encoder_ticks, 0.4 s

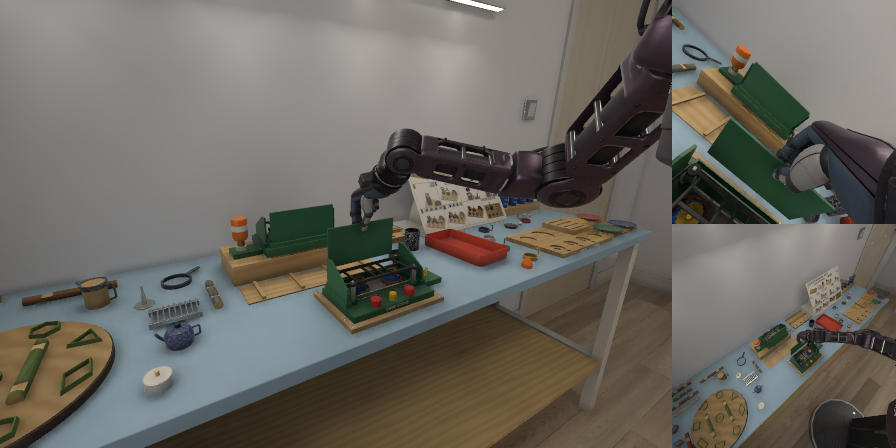R joints 20 44 -24 104 16 -76 53, 520 -300 141, 7 -3 -100, 91 -41 8, 0, tips 12 35 104, 20 44 105, 5 44 105, -8 36 47, -18 35 42. Torso joints 752. Base. Camera 169 280 355, 56 -77 -29, -81 -58 -1
2277,2547,1771,3234,2229,1182,2649,0,12,35,104,20,44,105,5,44,105,-8,36,47,-18,35,42,752,0,0,2048

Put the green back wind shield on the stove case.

2278,2532,1746,3226,2192,1165,2648,0,19,75,74,14,22,92,3,21,89,-8,36,47,-18,35,42,752,0,0,2048
